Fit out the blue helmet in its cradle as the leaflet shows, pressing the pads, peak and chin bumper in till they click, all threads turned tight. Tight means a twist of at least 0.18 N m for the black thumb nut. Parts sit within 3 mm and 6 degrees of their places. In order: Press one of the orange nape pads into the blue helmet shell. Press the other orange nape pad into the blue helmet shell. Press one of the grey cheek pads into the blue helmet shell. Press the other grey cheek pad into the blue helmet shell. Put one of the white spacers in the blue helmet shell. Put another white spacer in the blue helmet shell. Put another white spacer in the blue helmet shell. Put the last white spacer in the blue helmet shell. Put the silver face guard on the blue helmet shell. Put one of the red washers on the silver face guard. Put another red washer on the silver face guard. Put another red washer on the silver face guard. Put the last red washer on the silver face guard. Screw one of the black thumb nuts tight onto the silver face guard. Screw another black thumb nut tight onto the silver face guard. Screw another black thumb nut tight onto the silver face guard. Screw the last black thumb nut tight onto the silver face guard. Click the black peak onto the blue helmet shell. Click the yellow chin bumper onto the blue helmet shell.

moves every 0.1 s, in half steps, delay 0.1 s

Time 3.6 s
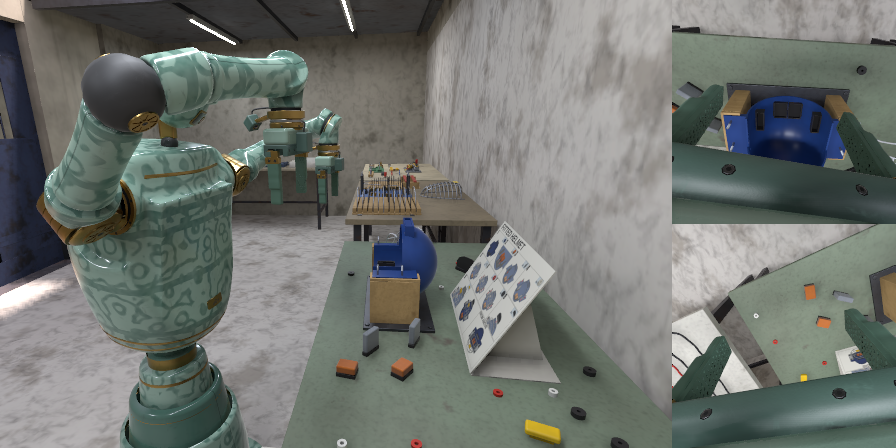C515 R480535429499600500528500596110e437490371 L497556532501600500528500596110e460512592

hold
R502510502
R508526503500500496500
R516552505497500494500
R525578508497500494500
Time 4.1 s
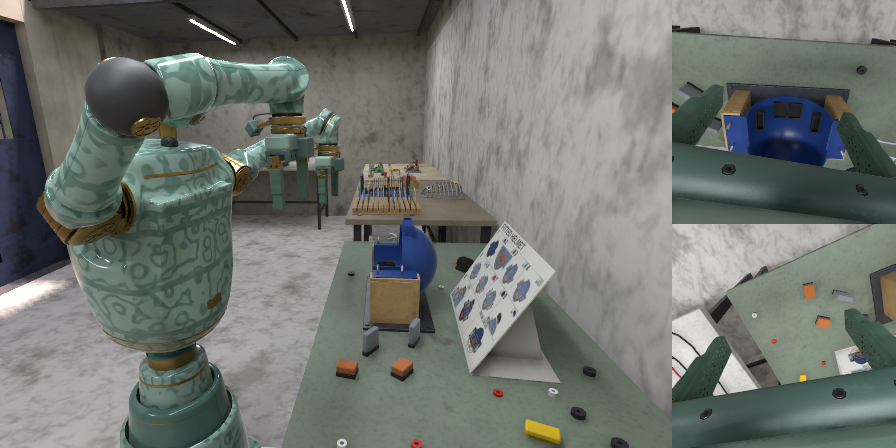C515 R481539429501600500528500596110e438491371 L497556532501600500528500596110e460512592

R531596511497500494500
R533598513499500494460
R533600513499500492460
R533600513499500492460
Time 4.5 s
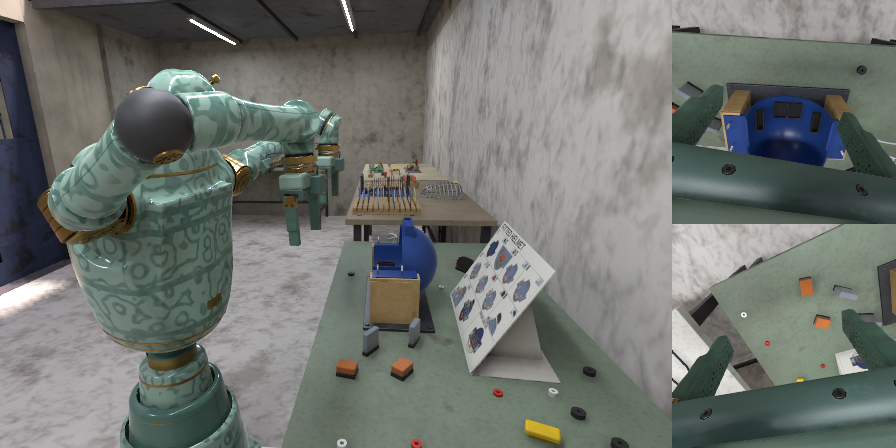C515 R487559432505600498528500596090e445500371 L498556532501600500528500596110e460512592

R535600513497500492478
R537598513497500492500
R537598513497500490500
R537600511497500488500
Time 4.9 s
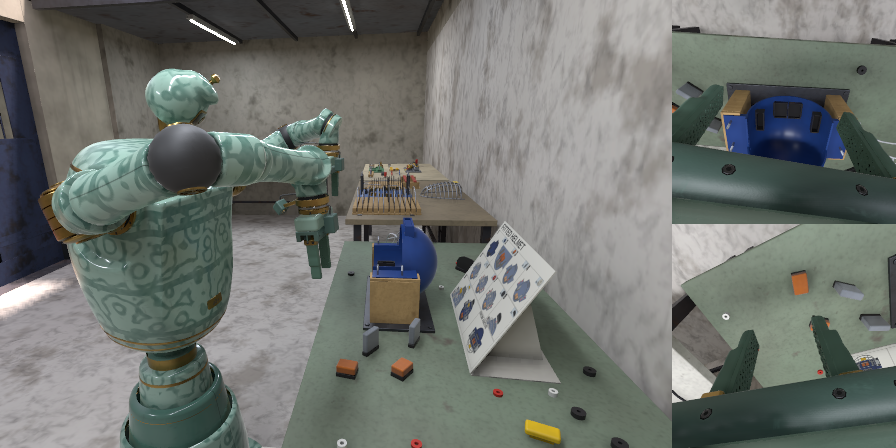C515 R495580435510599496528501596052e452511374 L497556532501600500528500596110e460512592

R537600513497500488500
R535600513499500488500
R533596513499500490500
R531598511497500492500
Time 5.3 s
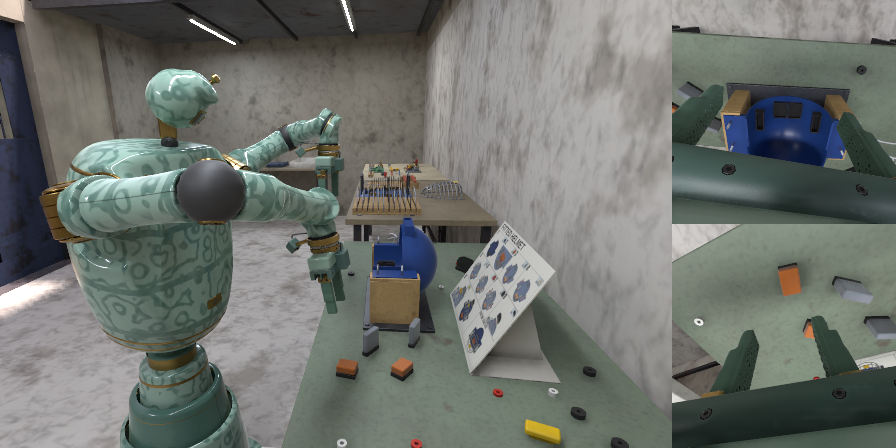C515 R502601437517598495528500596052e458523379 L497556532501600500528500596110e460512592

R527596510497500492500
R519594506497500490500
R510578503
R504554502499500494500
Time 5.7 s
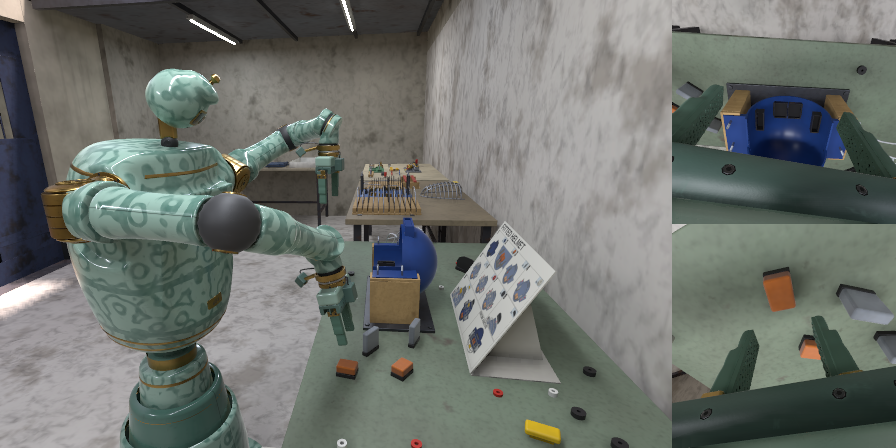C515 R506621439522597493528501596052e462536385 L498556532501600500528500596110e460512592

R502528500
R500510498
hold
hold
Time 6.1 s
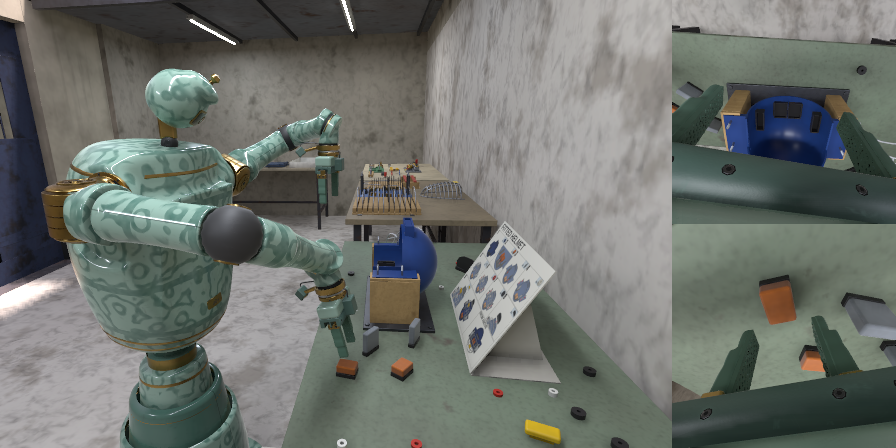C515 R507626439524597493528500596052e462541386 L497556532501600500528500596110e460512592

R500502500
R498516498500502500500
R496532498500504500500e498528502
R496542498
R498544498500502500500
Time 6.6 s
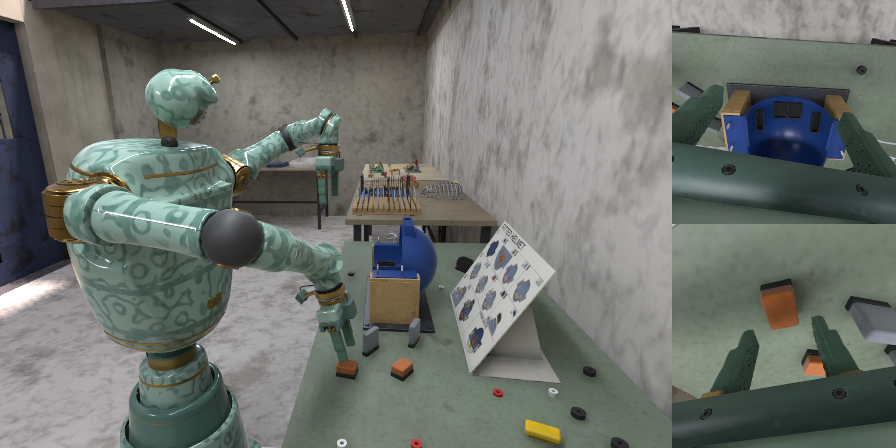C515 R506631439524597492530500595052e462545387 L497556532501600500528500596110e460512592

R498536500
R498522500
R498510500
hold
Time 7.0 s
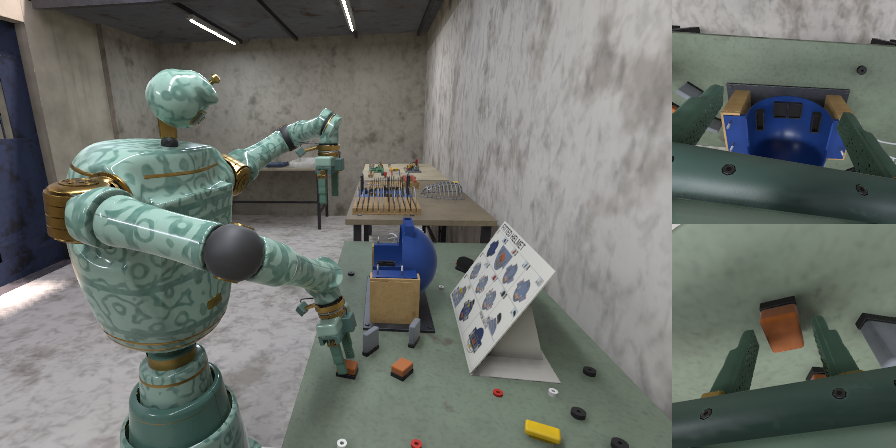C515 R506637439523597492530500595052e462549388 L497556532501600500528500596110e460512592

hold
R500500500500500500460
R500500500500500500460
R500500500500500500462
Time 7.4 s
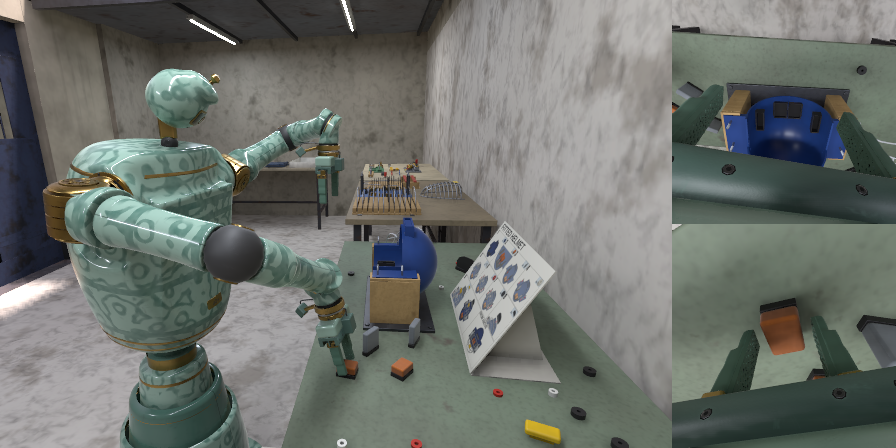C515 R506638439524597492530500595038e462549388 L497556532501600500528500596110e460512592

hold
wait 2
R500478500
R500454500
R502420502500504500500
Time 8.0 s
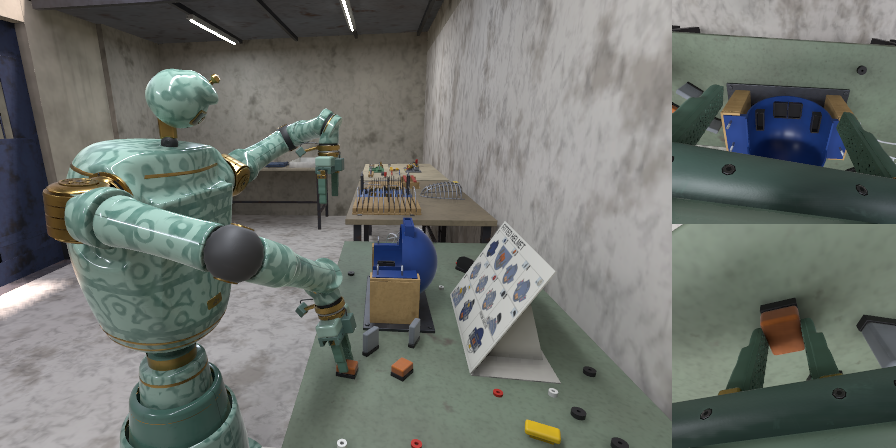C515 R506636439524597492530500595033e462548388 L497556532500600500528500596110e460512592

R506398503500506500500
R509384505500508500500
R511384507498508502500
R513384509498508502500
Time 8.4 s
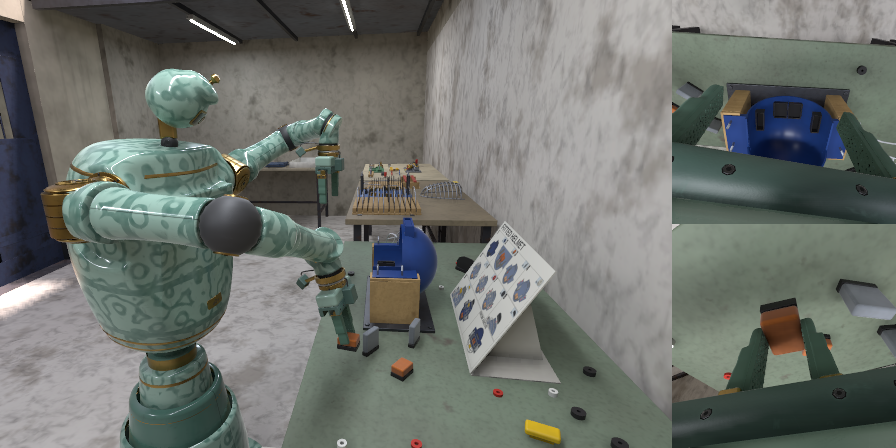C515 R508614440524597491534500594033e462531386 L497556532500600500528500596110e460512592

R515384509500508500500e495434507
R513386509500508500500e493442507
R511396507500506500500
R509420507500504500500
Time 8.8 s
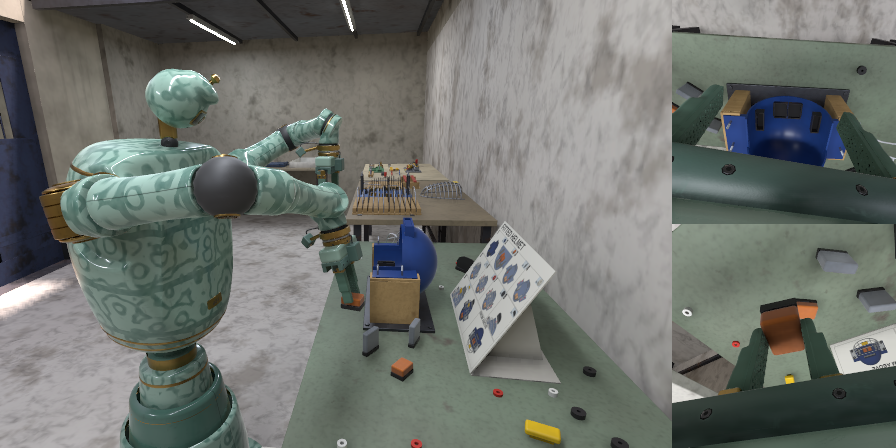C515 R511590441523597490539501592033e461518387 L497556532501600500528500596110e460512592

R507448505500504500500
R504474504
hold
hold
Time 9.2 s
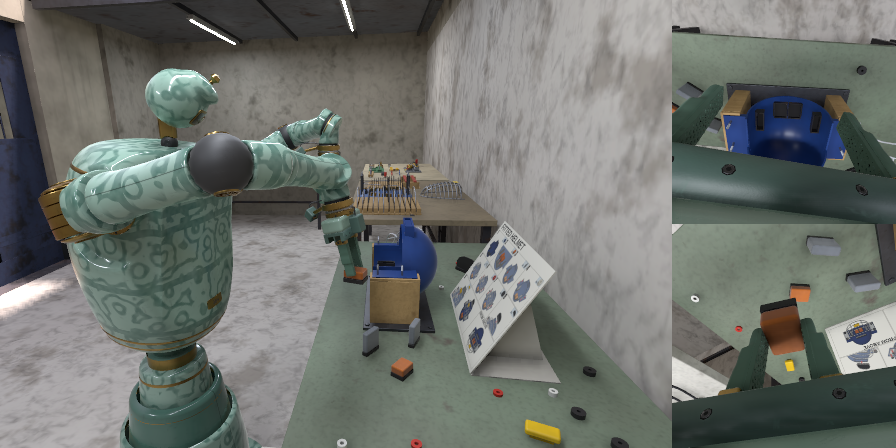C515 R512580442522597489541501591033e460514389 L497556532500600500528500596110e460512592

hold
B501502503
B505508513
R500500500 B510516528
B514525542
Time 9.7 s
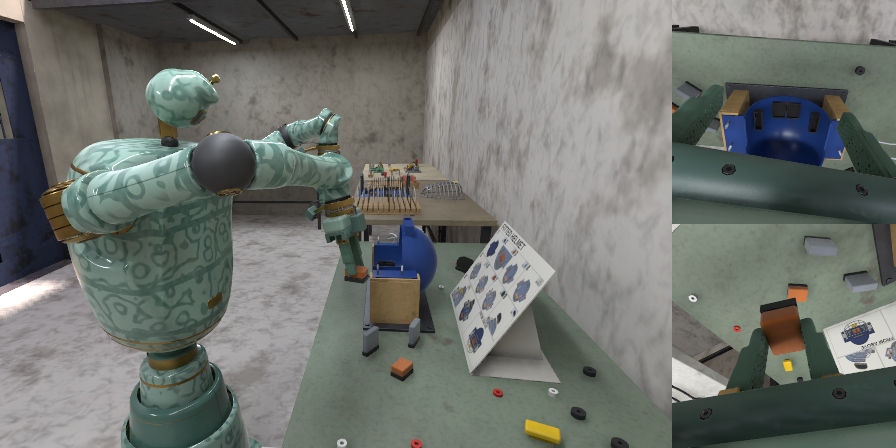C515 R513580444523597490540500592033e462514391 L497556534501600501526499597110e459512594

L503502506 B517532554
B520538562
B522540567
B522542569
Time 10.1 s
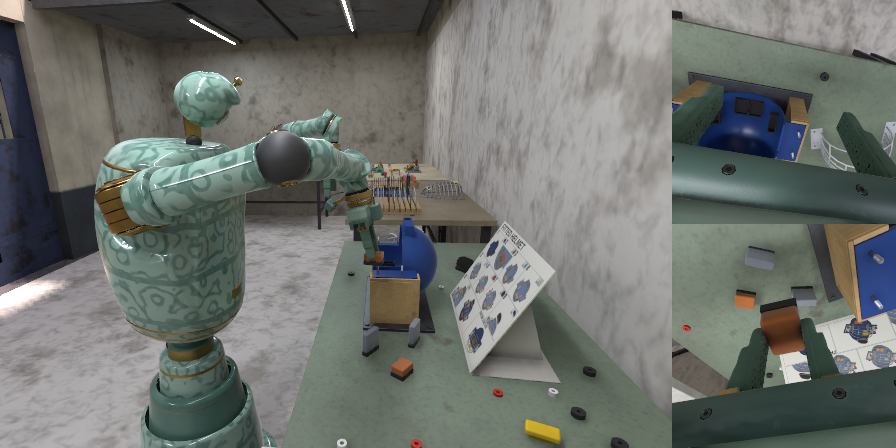C515 R526580474524597493526501596033e483514413 L498556560500600500512499599110e451512614

B521540567
B520537561
B517531552
B514524540
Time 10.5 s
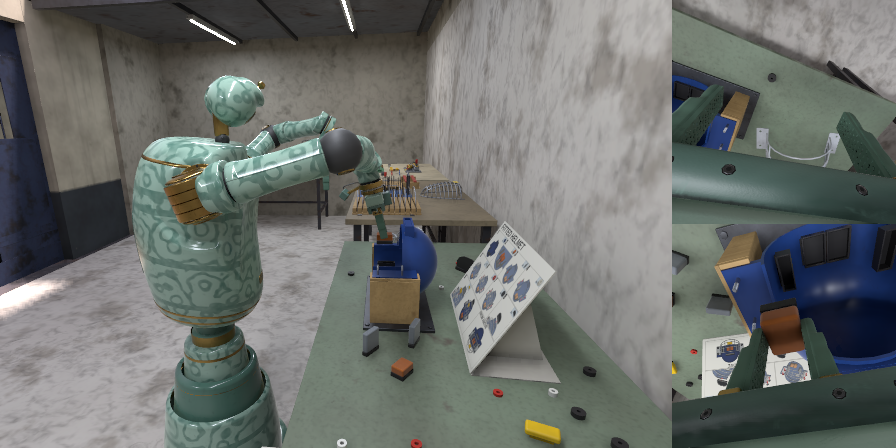C515 R537580515525597497507501600033e506514446 L492556594500600500493500600110e436512637

B509516527
B505508513
hold
hold
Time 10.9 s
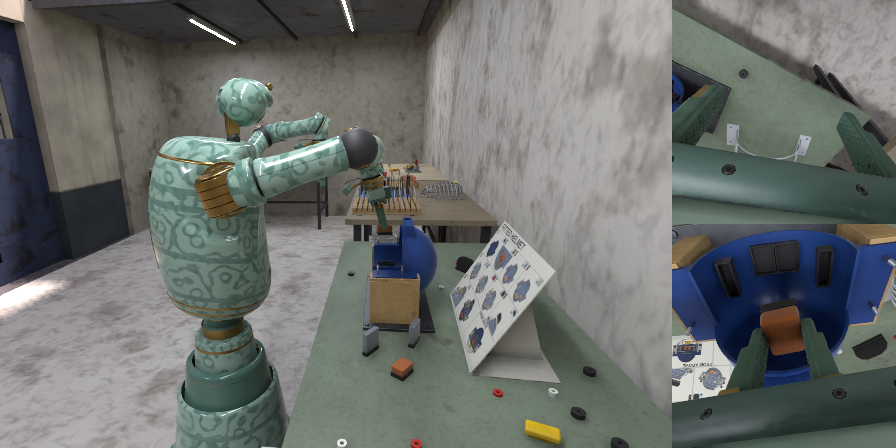C515 R539580534525597499499501600033e515514463 L488556609500600500484500599110e428512647

hold
hold
hold
hold
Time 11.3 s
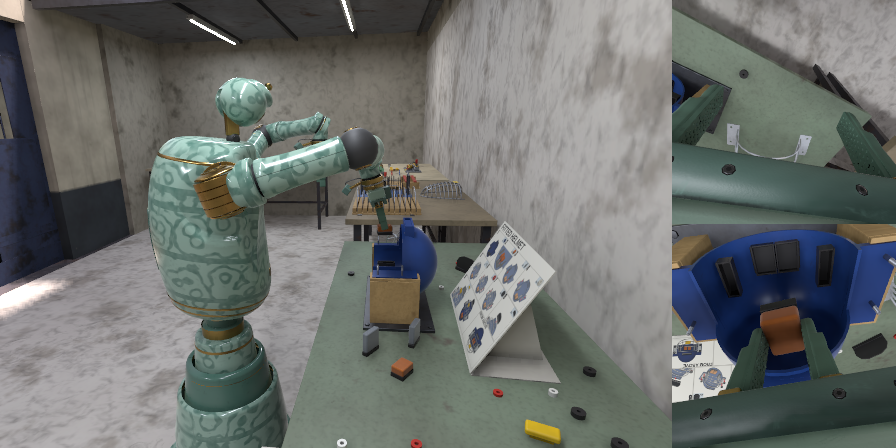C515 R539580533525597500499501600033e515514462 L488556608500600500484500599110e428512647

hold
R500520502500502500500
R500544504500504500500
R503576506500506500500
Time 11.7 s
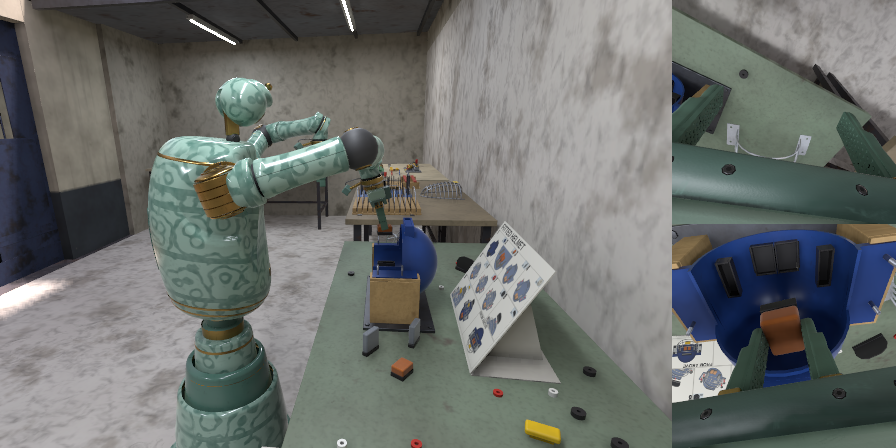C515 R539583533525597499500501600033e515517463 L488556608500600501484500599110e428512647

R507598507502508500500
R507612509502508498500
R505612512500508498500
R503608514500510500500
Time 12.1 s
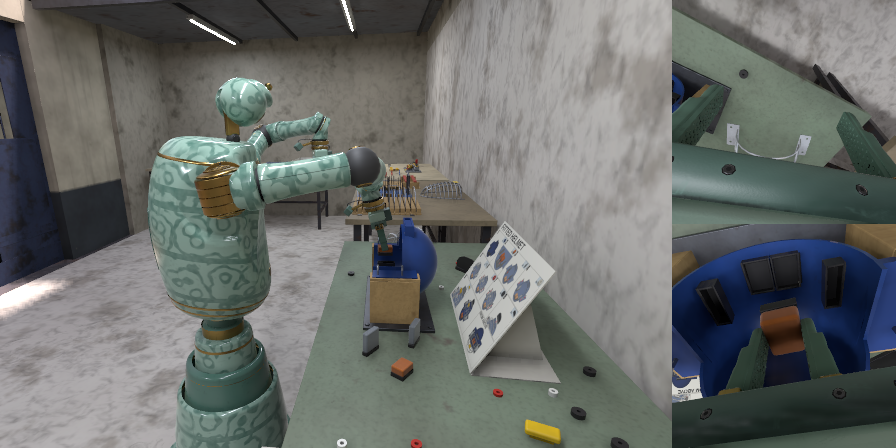C515 R540604535525597498505501600033e517530468 L488556608500600501484500599110e428512647

R503600514502510500500
R503578510
R500552504
R500524500
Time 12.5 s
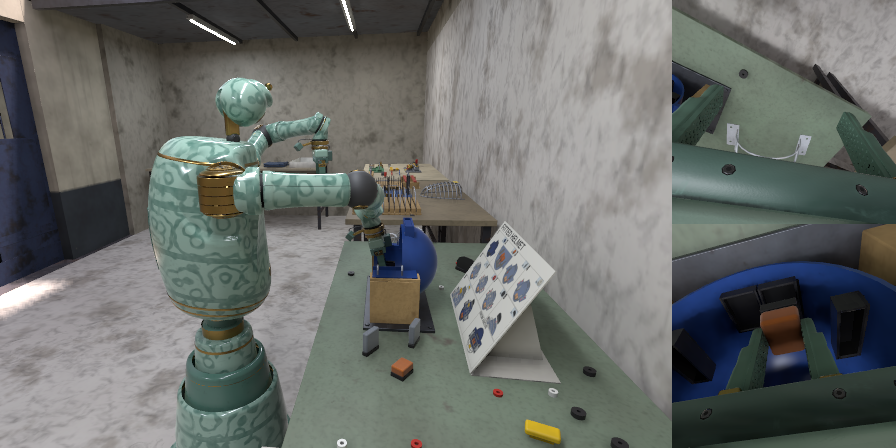C515 R541621537524597497511500599033e516540473 L488556608500600501484500599110e428512647

hold
hold
hold
R502502498500502500500
R504506498
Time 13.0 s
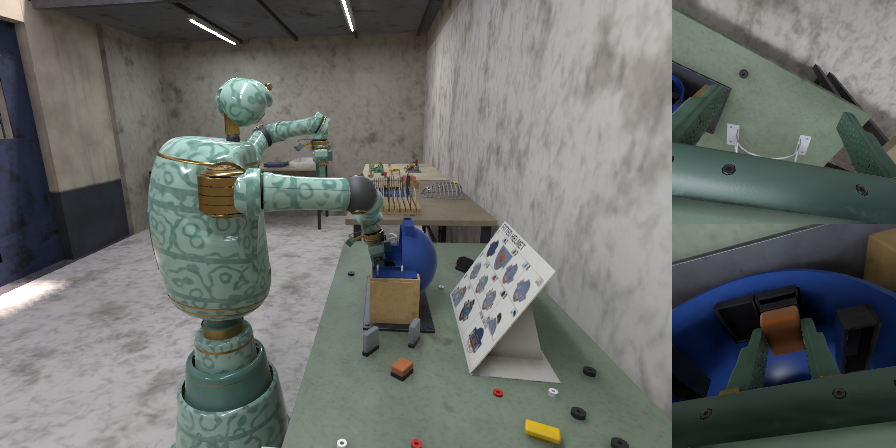C515 R541625537525597497510500599033e515542473 L488556608500600501484500599110e428512647

R504512498
R502514500500500498500
R500510500
R500512500500500500500
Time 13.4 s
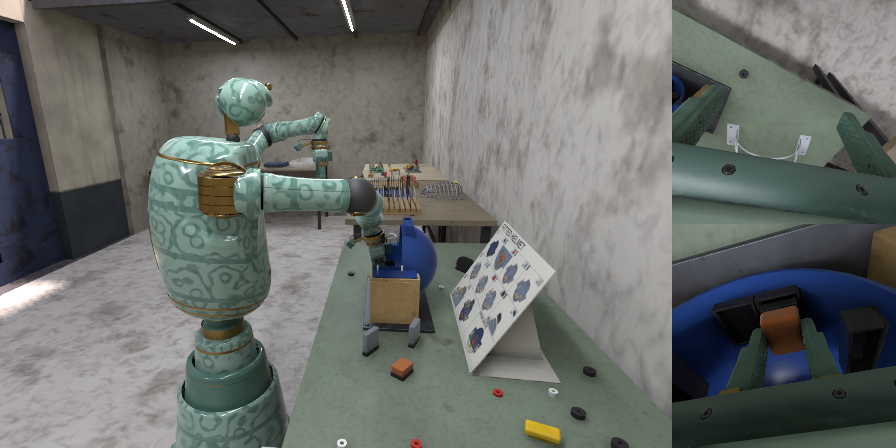C515 R541626537526597497511500599033e515543473 L488556608500600501484500599110e428512647

hold
hold
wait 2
R500510498
R500508498
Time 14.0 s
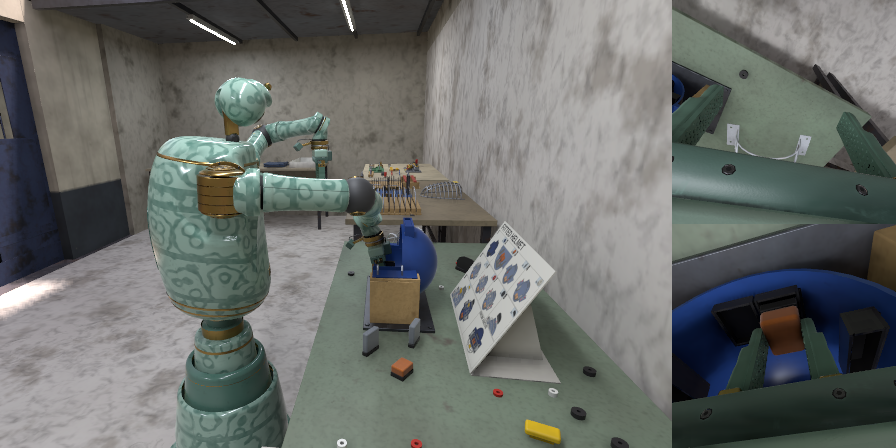C515 R541626537527596497512500599033e515543474 L487556608500600501484500599110e428512647

R500506500
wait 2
R500506502
hold
R502506500
hold
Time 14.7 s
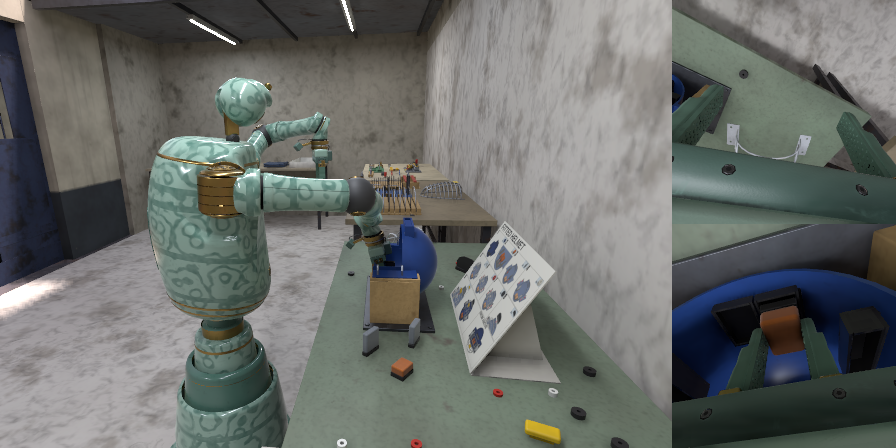C515 R541626537526597497511500599033e515543474 L488556608500600501484500599110e428512647

hold
R502506496
hold
R500506496
R498504496
R496506496
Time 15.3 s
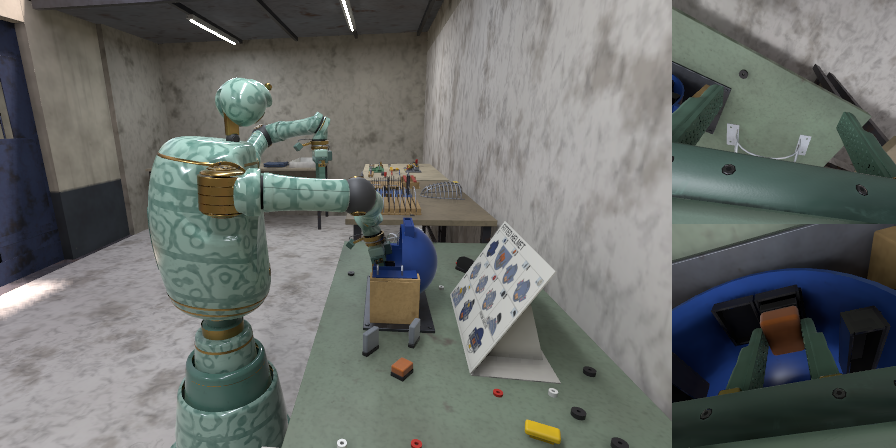C515 R541626537526596497511500599033e515543473 L488556608500600500484500599110e428512647

hold
R494506501
hold
R494506503
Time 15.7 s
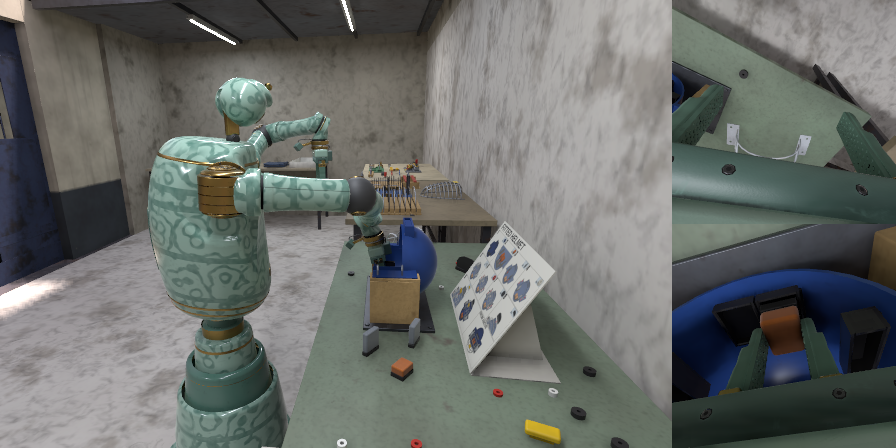C515 R541626537526596497512500599033e515543473 L488556608500600501484500599110e428512647

R498504502
R500500502
R500502500502498502500
R500506500504498504500
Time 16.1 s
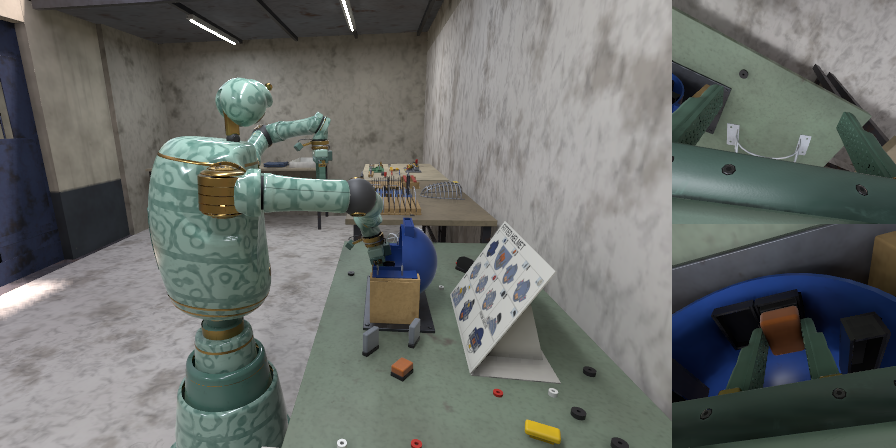C515 R540627537525597497511500599033e515544474 L488556608500600501484500599110e428512647

R498506500504500504500
R498508502504500504500
R498508502505498506500
R496510502505498506500
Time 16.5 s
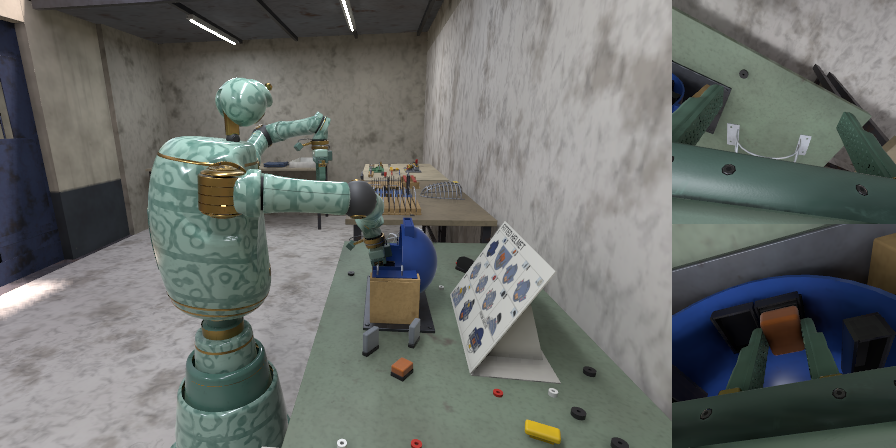C515 R541628537523597500511498599033e515545472 L488556608500600501484500599110e428512647

R496512502505498506500
R496512502505498506500
R496510502
R496508502
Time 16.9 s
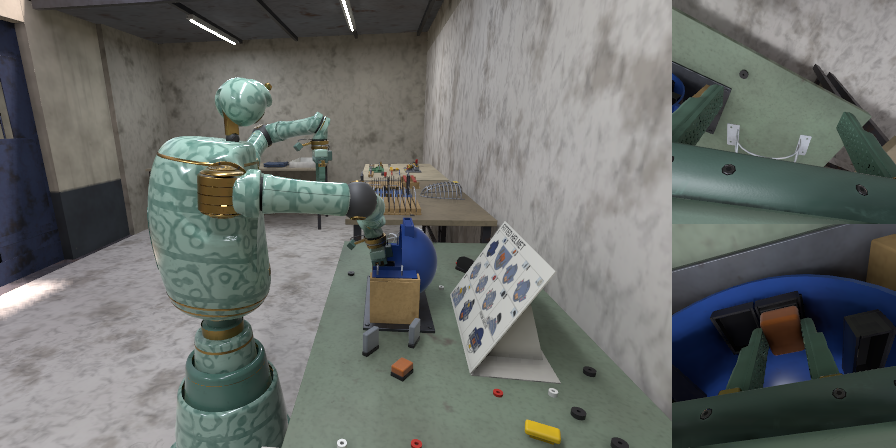C515 R541628537521598502510496599033e515545471 L488556608500600501484500599110e428512647

R496508500504498504500
R500500500500500500500
L500500500
hold
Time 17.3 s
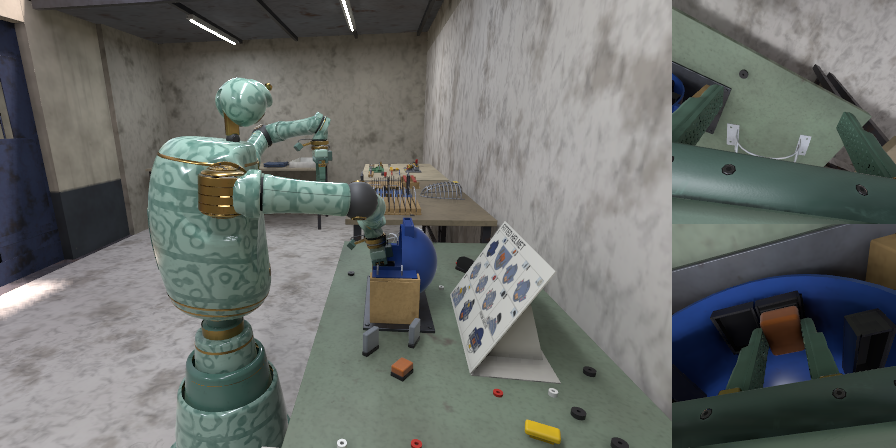C515 R541628537521598502510496599033e516545471 L488556608500600500484500599110e428512647

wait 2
R500502500
R500508500
R500514500
R502522500
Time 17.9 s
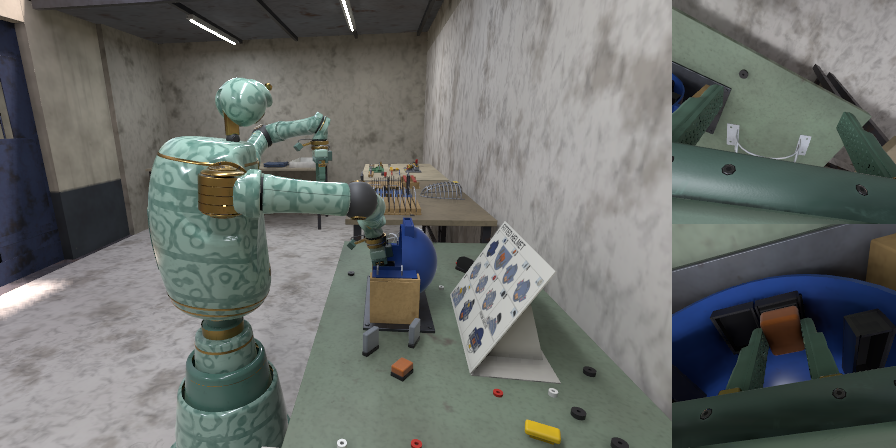C515 R541628537521598502510496599033e515545471 L488556608500600501484500599110e428512647

R502530500
R502536500
R504538500
hold
